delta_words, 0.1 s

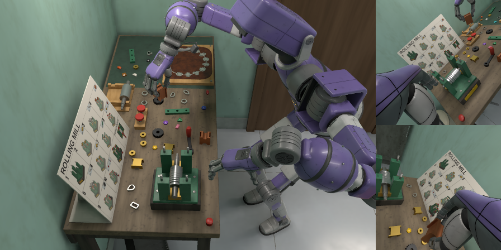R -101 850 935, 0 100 -1, -71 0 -70, 27, tips 14 26 124, 20 69 125, 4 69 125, -13 68 122. L 126 823 551, 0 100 0, 94 0 -34, 96, tips 15 12 123, 21 -106 124, 4 -106 125, -13 -107 122. Base. Camera 1095, 0 74 67, 100 1 0

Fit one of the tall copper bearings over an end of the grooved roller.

R right 13 up 12 near 71 ccw 12 close 15t499526491i500484496m500493498r501495499 L right 1 B500500500
